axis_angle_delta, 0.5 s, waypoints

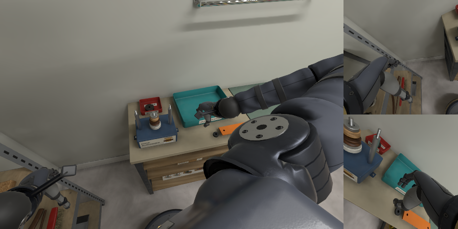R 317 -451 134, 0 0 -100, 90 -44 0, 41, tips 15 19 124, 24 75 125, 6 75 125, -10 40 67, -22 39 60. L 420 120 201, 0 0 -100, -100 0 0, 96, tips 15 12 123, 21 -106 124, 4 -106 125, -13 -107 122, -28 -104 102. Base. Head -43 50. Camera 106 -52 686, 47 -44 -77, -68 -73 0

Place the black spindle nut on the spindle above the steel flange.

right position: -6.2 -6.4 -10.0; rotation: 0.03 0.11 -0.99 2.5; gripper: 4.2; thumb: 0.0 0.0 0.0; index: 0.0 0.0 0.0; middle: 0.0 0.0 0.0; ring: 0.0 0.0 0.0; little: 0.0 0.0 0.0
left position: 0.0 0.0 0.0
base: 0.0 0.0 0.0
